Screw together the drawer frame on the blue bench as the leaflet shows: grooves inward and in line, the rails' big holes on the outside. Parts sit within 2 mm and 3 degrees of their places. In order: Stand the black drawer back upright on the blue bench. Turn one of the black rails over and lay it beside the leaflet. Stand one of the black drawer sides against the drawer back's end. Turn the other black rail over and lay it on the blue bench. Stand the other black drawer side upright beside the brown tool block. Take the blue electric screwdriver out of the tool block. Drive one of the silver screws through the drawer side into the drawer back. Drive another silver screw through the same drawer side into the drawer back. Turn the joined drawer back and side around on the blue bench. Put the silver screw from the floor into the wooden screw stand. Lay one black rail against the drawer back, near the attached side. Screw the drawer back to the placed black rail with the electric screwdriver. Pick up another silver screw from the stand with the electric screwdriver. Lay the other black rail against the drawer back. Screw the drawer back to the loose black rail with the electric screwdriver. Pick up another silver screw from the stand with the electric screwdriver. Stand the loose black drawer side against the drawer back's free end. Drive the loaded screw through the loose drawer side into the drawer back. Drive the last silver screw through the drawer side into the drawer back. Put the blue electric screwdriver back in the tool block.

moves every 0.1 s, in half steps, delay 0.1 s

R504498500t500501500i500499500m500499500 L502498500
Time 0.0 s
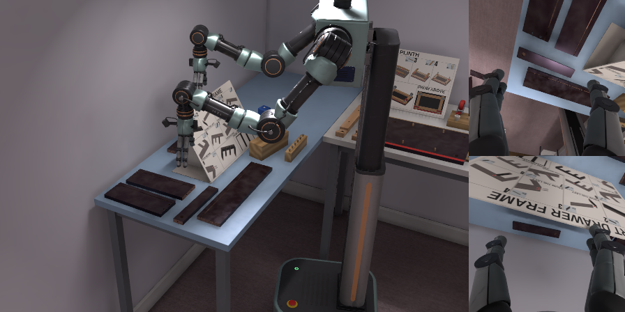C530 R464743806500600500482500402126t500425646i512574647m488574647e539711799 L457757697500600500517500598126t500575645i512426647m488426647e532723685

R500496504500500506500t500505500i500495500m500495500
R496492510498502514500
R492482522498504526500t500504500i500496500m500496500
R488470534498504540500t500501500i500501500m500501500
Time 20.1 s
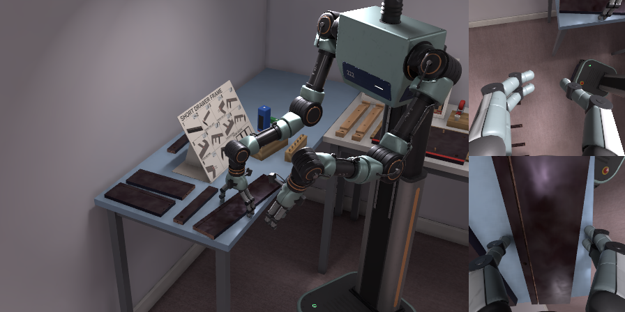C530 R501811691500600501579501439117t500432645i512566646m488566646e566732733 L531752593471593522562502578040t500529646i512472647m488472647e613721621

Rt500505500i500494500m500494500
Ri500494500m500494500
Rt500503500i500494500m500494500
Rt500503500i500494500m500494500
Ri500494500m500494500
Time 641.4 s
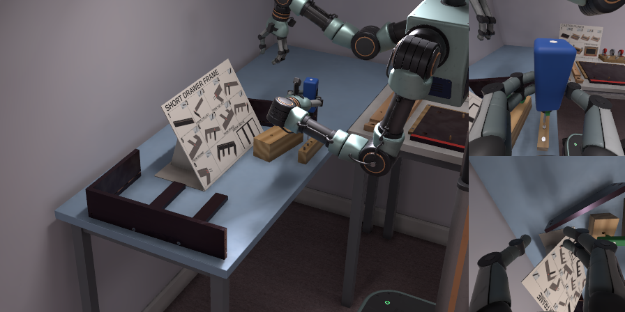C530 R530750855479597511568522430051t500466646i512533647m488534646e609722816 L559758788544522587589498455035t500529646i512477644m488477644e602760698

L506510498
L506510498
L504510498
L504508500
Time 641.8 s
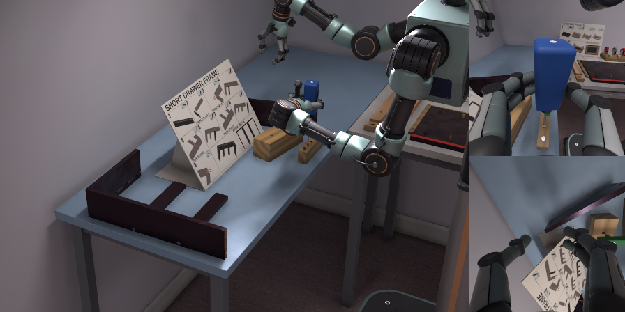C530 R530750855479597511568523430051t500466646i512533647m488534646e609722816 L560761788543522587590499456035t500529646i512477644m488477644e604760698

L502508498
L502506498
L502508498
L502510498
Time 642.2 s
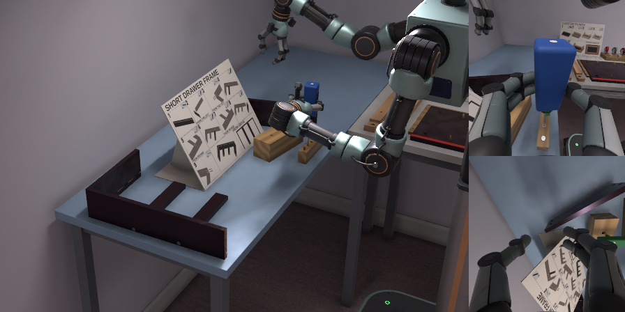C530 R530749855479597511568523430051t500466646i512533647m488534646e609722816 L560762788543522587590499456035t500529646i512477644m488477644e604760698

L502512498
hold
hold
hold
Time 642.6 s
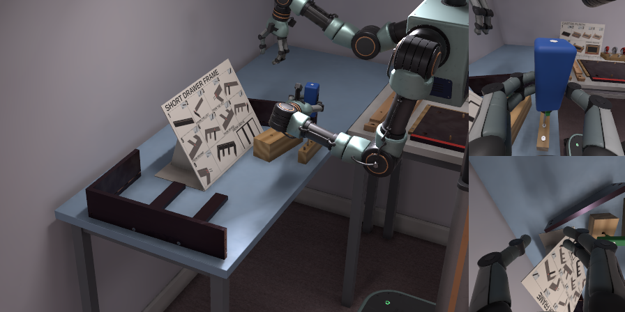C530 R530750855479597511568523430051t500466646i512533647m488534646e609722816 L560763788543522588590499456035t500529646i512477644m488477644e604760698

hold
hold
hold
hold
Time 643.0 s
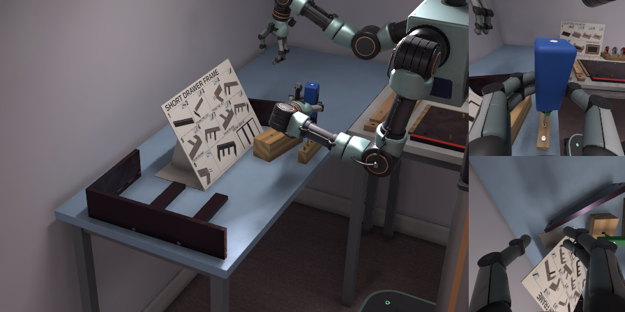C530 R530749855479597511568523430051t500466646i512533647m488534646e609722816 L560763788543522588590499456035t500529646i512477644m488477644e604760698

hold
hold
hold
hold
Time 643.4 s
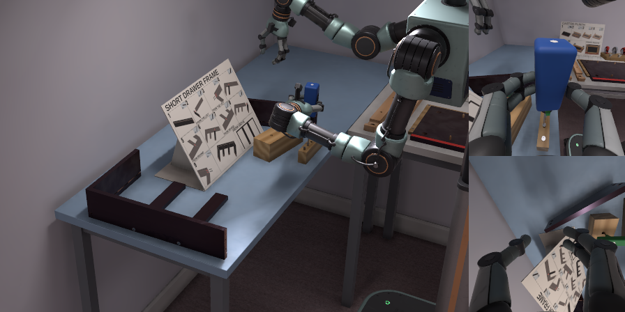C530 R530750855479597511568523430051t500466646i512533647m488534646e609722816 L560763788543522588590499456035t500529646i512477644m488477644e604760698

hold
hold
hold
hold
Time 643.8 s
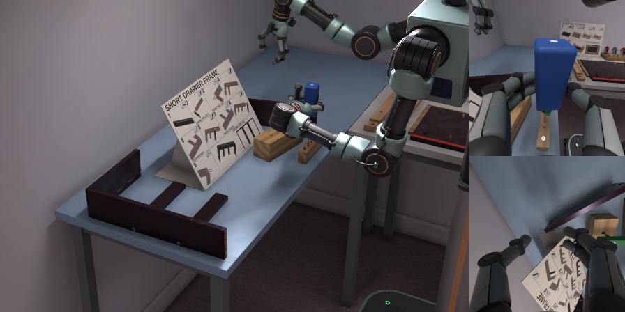C530 R530749855479597511568523430051t500466646i512533647m488534646e609722816 L560763788543522588590499456035t500529646i512477644m488477644e604760698

hold
hold
hold
hold
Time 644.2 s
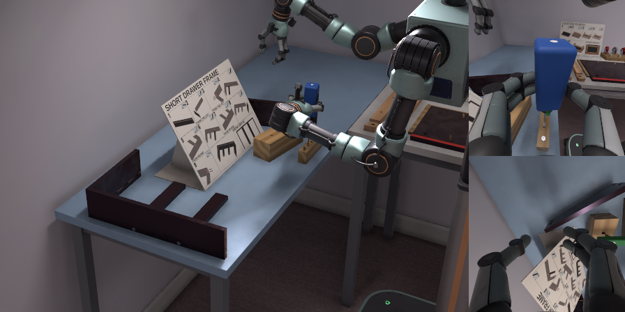C530 R530749855479597511568523430051t500466646i512533647m488534646e609722816 L560763788543522588590499456035t500529646i512477644m488477644e604760698

hold
hold
hold
hold
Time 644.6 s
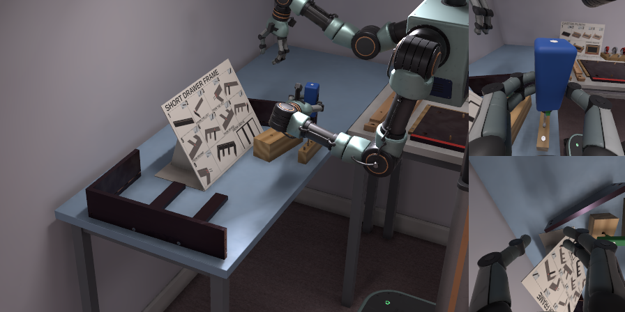C530 R530749855479597511568523430051t500466646i512533647m488534646e609722816 L560763788543522588590499456035t500529646i512477644m488477644e604760698

hold
hold
hold
hold
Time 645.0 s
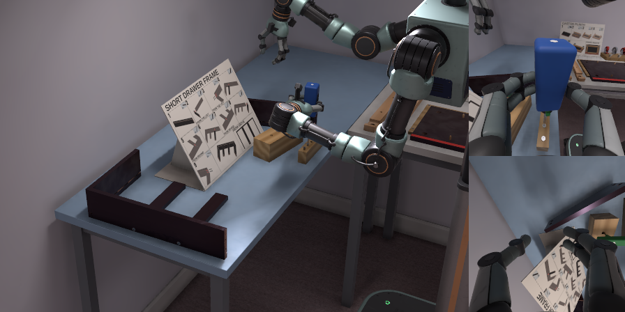C530 R530749855479597511568523430051t500466646i512533647m488534646e609722816 L560763788543522588590499456035t500529646i512477644m488477644e604760698

hold
hold
hold
hold
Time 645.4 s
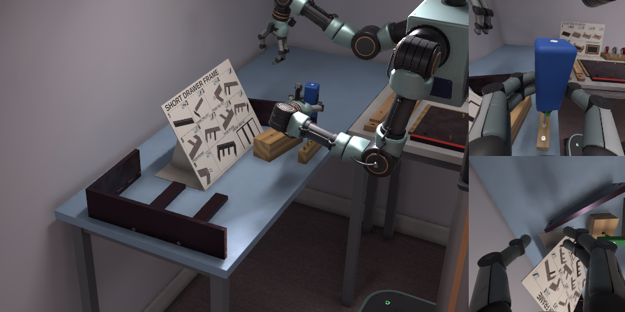C530 R530749855479597511568523430051t500466646i512533647m488534646e609722816 L560763788543522588590499456035t500529646i512477644m488477644e604760698

hold
hold
R502502498498510500500t500503500i500498500m500498500 L502504498
R504506498494524502500t500505500i500495500m500495500 L502500498
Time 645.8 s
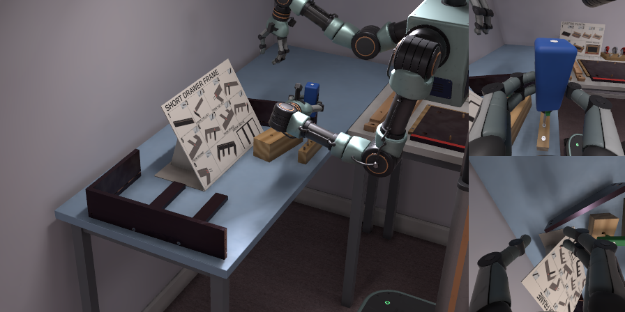C530 R530750855479597511567522429051t500466646i512533647m488534646e609722816 L560763788543522588590499456035t500529646i512477644m488477644e604760698

R504510496490544504500 L502492498
R506514494486560504500t500504499i500497500m500497500 L502482498
R506518492484572504500t500515496i500489498m500489498 L504468500500500502500
R508518490484574504500t500505499i500496499m500497499 L504458500
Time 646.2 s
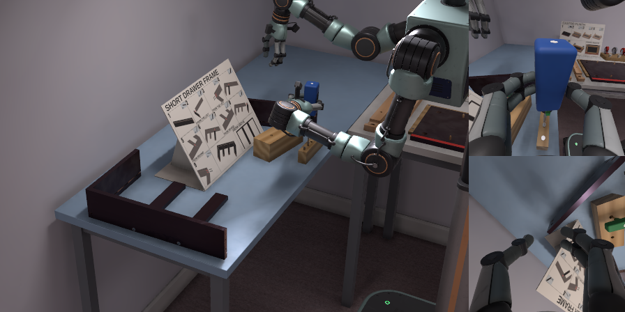C530 R531752854481598510539517410041t500471645i512529647m488529646e610723816 L560761788543523587590499456035t500529646i512477644m488477644e604760698

R510520490484578504500t500498501i500501500m500500501 L504448500
R508520490484580504500i500504501m500504501 L502440498
R508520492484580504500 L502432500
R508518492486578502500 L502430500
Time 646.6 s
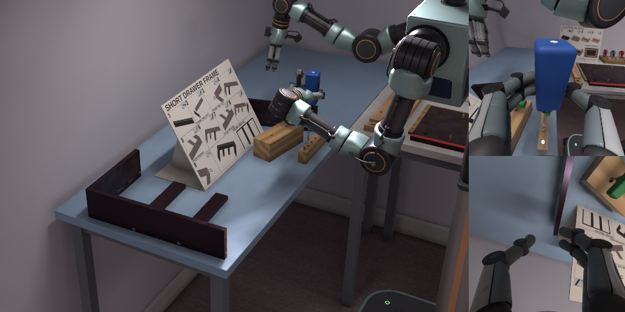C530 R532757852484598509483506402037t500472645i512527646m488527647e610724815 L560750788543523587590499456035t500529646i512477644m488477644e603760700

R508520492486578502500t500499500 L502428500
R508518490486578502500 L502428500
R508518490488578502500 L504436500
R510518490488580502500 L502446500
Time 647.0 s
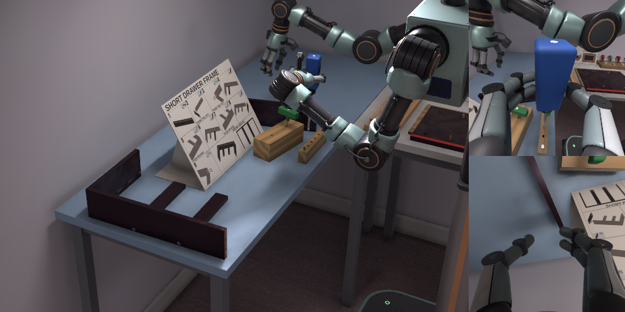C530 R533761851487599507433497425039t500471646i512527646m488528647e611725814 L560736788543523587590499456035t500529646i512477644m488477644e599758703

R510520492488580502500 L502462498
R510520492488580502500 L502474498
R508518492490580502500 L502486498
R508518490490578500500
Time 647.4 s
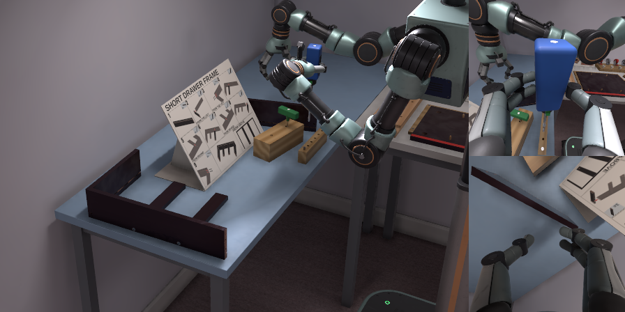C530 R535766849490599505404491474039t500471646i512527646m488528647e611726814 L560729788543523587590499456035t500529646i512477644m488477644e595757705

R510518490492580500500
R510518490492582500500
R510518490492582500500
R510518490492580500500
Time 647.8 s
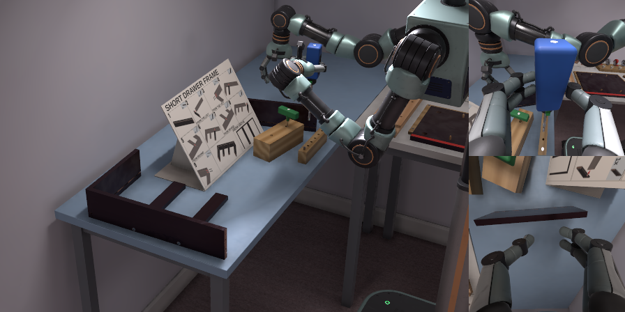C530 R536770848492600505403491524039t500471646i512527646m488528647e612728813 L560729788543523587590499456035t500529646i512477644m488477644e595757705

R512518492492578500500
R512518492494580498500
R510518490494580498500
R510518488494580498500
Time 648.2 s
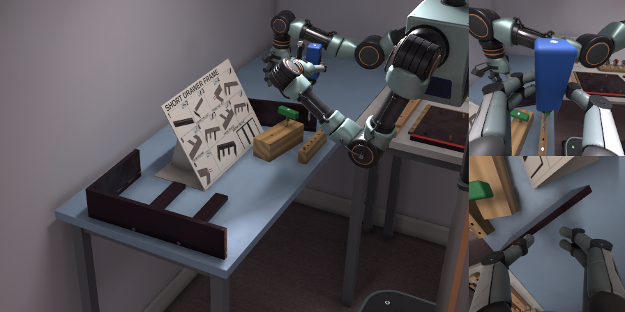C530 R538775846496600503438495578039t500471646i512527646m488528647e612729812 L560729788543523587590499456035t500529646i512477644m488477644e595757705

R510518490496578498500
R512518490496580498500
R512516490496578498500
R510514490498570498500
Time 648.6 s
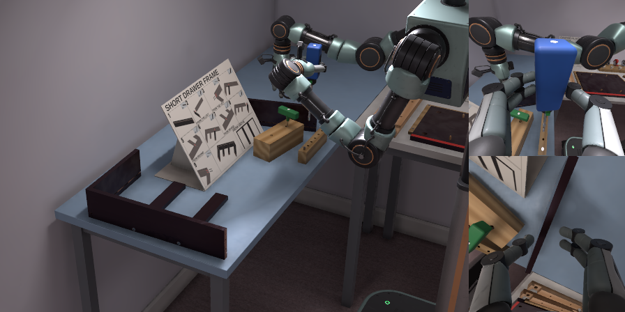C530 R539779844498600501489499599039t500471646i512527646m488528647e613730811 L560729788543523587590499456035t500529646i512477644m488477644e595757705

R508512494498554498500
R506508494498536498500
R504502498500518498500
hold
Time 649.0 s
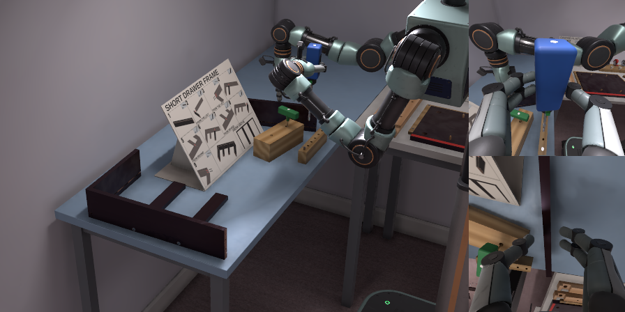C530 R541782843500600500524500597039t500471646i512527646m488528647e614731811 L560729788543523587590499456035t500529646i512477644m488477644e595757705

hold
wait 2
R504508498
R504520498500500502500
R506536498
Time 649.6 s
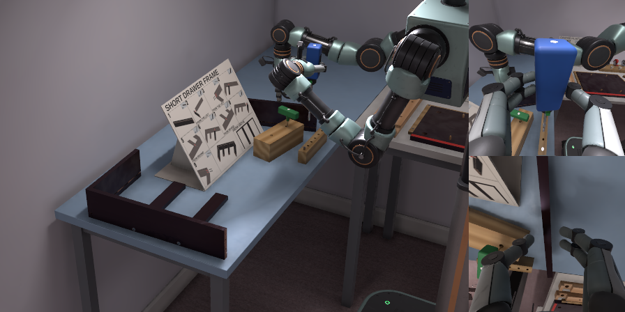C530 R541783843500600500525500597039t500471646i512527646m488528647e613731811 L560729788543523587590499456035t500529646i512477644m488477644e595757705

R506546500
R506550500
R504544500
R502530498
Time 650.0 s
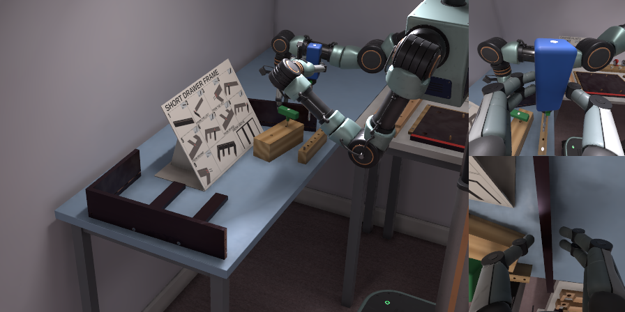C530 R541792843500600500525500597039t500471646i512527646m488528647e614732811 L560729788543523587590499456035t500529646i512477644m488477644e595757705

R502518498
hold
hold
hold
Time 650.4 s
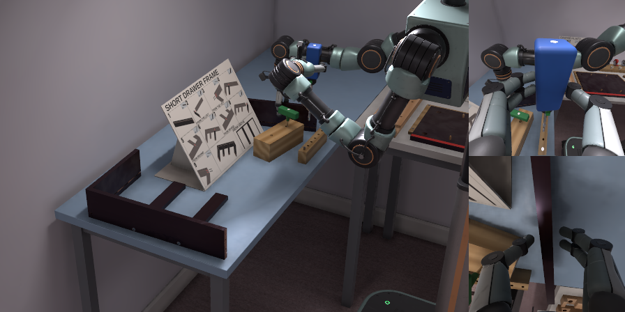C530 R541796843500600500525500597039t500471646i512527646m488528647e614732811 L560729788543523587590499456035t500529646i512477644m488477644e595757705

hold
Rt500504500i500496500m500496500
Rt500505500i500495500m500495500
Rt500505500
Rt500505500i500495500m500495500
Rt500505500i500495500m500495500
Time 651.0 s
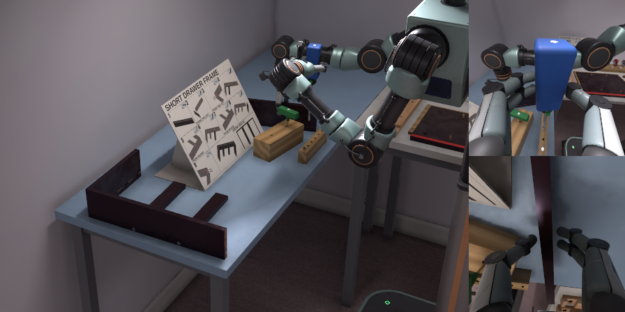C530 R541796843500600500525500597030t500476646i512523646m488524647e615732811 L560729788543523587590499456035t500529646i512477644m488477644e595757705

Rt500505500i500495500m500495500
Rt500505500i500495500m500495500
Rt500505500i500495500m500495500
Rt500505500i500495500m500495500
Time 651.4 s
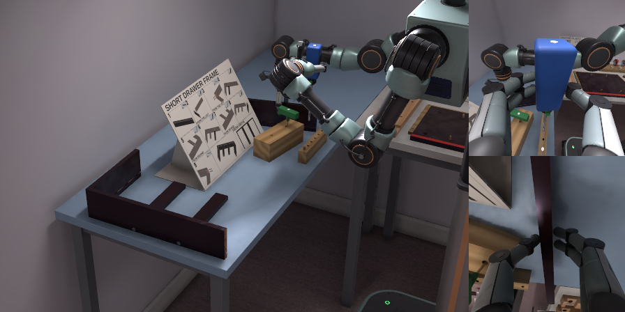C530 R541796843500600500525500597019t500482646i512517646m488518647e615732811 L560729788543523587590499456035t500529646i512477644m488477644e595757705

Rt500505500i500495500m500495500
Rt500505500i500495500m500495500
Rt500501500i500499500m500499500
Rt500516492i500488495m500489495
Rt500529482i500477488m500477488
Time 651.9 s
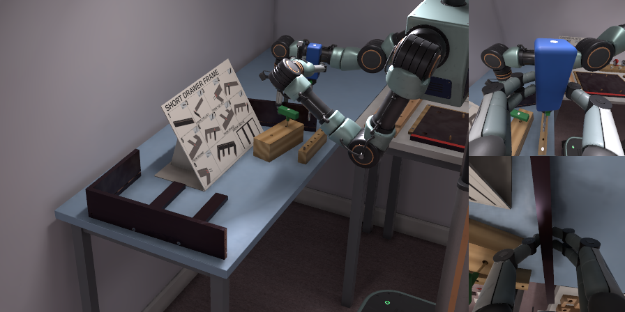C530 R541796843500600500525500597012t500485646i512514647m488514647e615732811 L560729788543523587590499456035t500529646i512477644m488477644e595757705

Rt500538473i500470483m500470483
Rt500536475i500470483
Rm500470483
Ri500469483 L504496498
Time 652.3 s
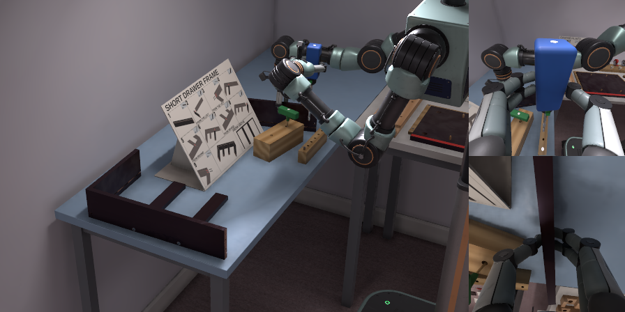C530 R541796843500600500525500597008t500488644i512513646m488513646e615732811 L560729788543523587590499456035t500529646i512477644m488477644e595757705

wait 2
R502486500
R504472500500498502500
R504452508500496504500
R506440518502490506500
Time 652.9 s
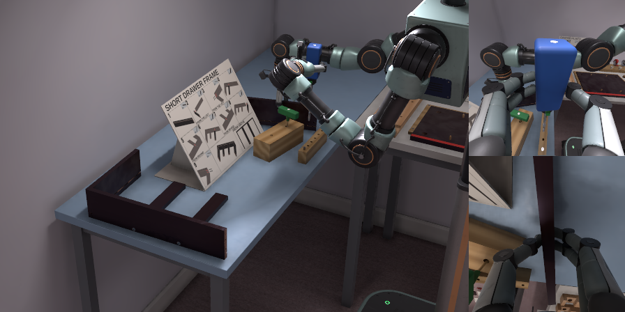C530 R541794843499600500524500597008t500488644i512513646m488513646e615732811 L560729788543523587590499456035t500529646i512477644m488477644e595757705

R508430544504478514500
R512432566508464522500
R518434582514454526500
R524430586518446528500
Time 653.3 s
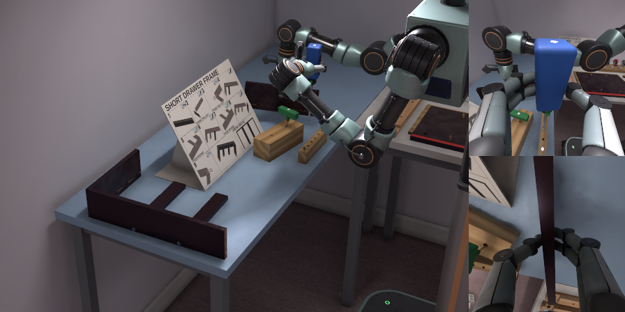C530 R542782851490599502510499600008t500488644i512513646m488513646e619735814 L560729788543523587590499456035t500529646i512477644m488477644e595757705

R530424580524440528500
R532418570530438528500
R534414556536438524500
R534416542538440520500
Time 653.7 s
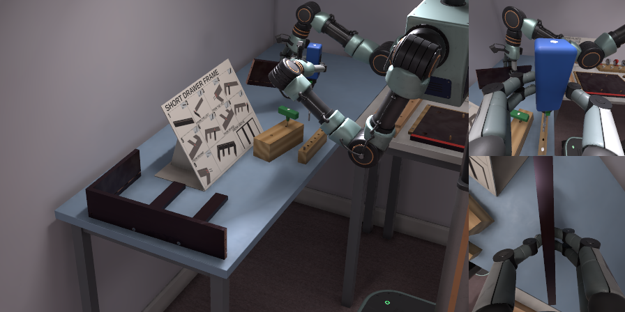C530 R546767868468594509471481594008t500488644i512513646m488513646e629740824 L560729788543523587590499456035t500529646i512477644m488477644e595757705

R528422516542440518500
R518432492544440516500
R508442466548440514500
R502446448550442514500
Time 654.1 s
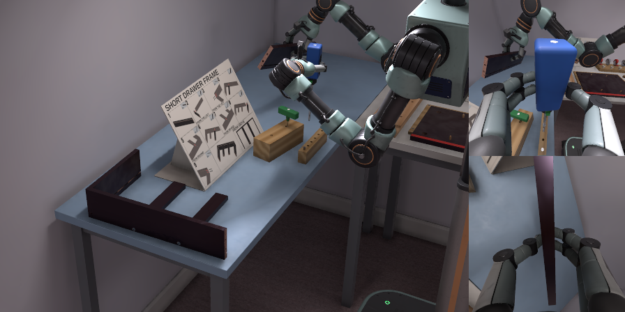C530 R551751873449584518440451563008t500488644i512513646m488513646e640743829 L560729788543523587590499456035t500529646i512477644m488477644e595757705

R502446436554444514500
R506444434554448514500
R514440434558452512500
R522438438560456512500
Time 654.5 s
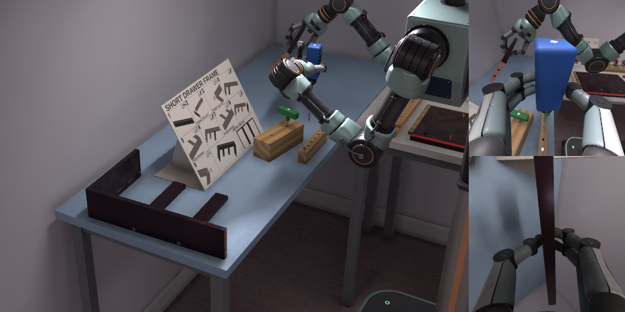C530 R551740862433571523430430513008t500488644i512513646m488513646e645750822 L560729788543523587590499456035t500529646i512477644m488477644e595757705

R528436444558460512500
R532436446556464512500
R528448460544476510500t500534477i500469482
R522464474530484506500
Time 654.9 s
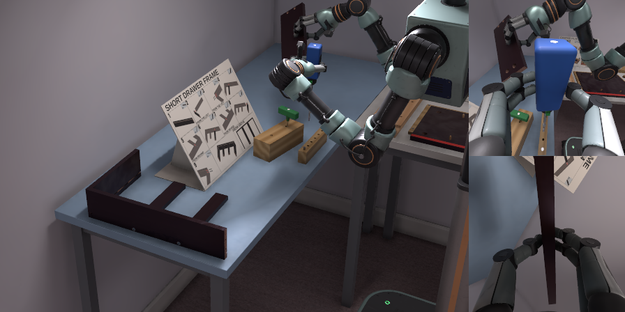C530 R556727850420553528440429464008t500488644i512513646m488513646e650755811 L560729788543523587590499456035t500529646i512477644m488477644e595757705

R512480486516492504500
hold
hold
hold
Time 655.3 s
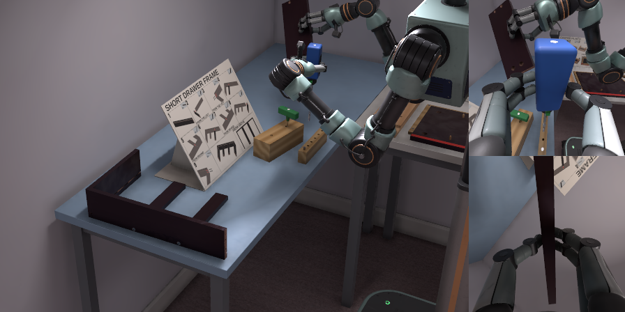C530 R559722847417547529445433450008t500488644i512513646m488513646e652757808 L560729788543523587590499456035t500529646i512477644m488477644e595757705

hold
hold
hold
R502498496
hold
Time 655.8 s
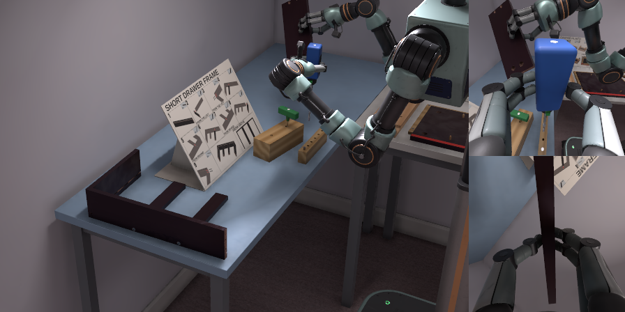C530 R559722847417547529445433450008t500488644i512513646m488513646e652757808 L560729788543523587590499456035t500529646i512477644m488477644e595757705

hold
R504496498
hold
B500500502
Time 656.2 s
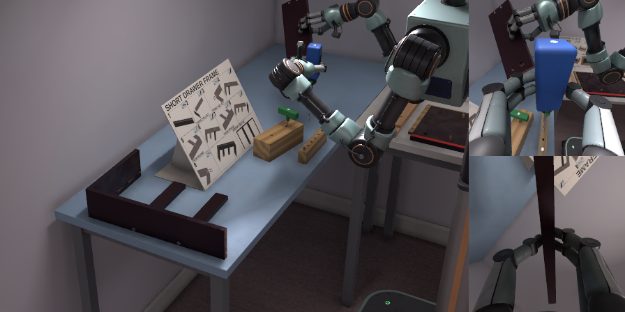C530 R559723847417547529445433450008t500488644i512513646m488513646e652757807 L560729788543523587590499456035t500529646i512477644m488477644e595757705

B500501509
B500502518
B500503528
B500504538
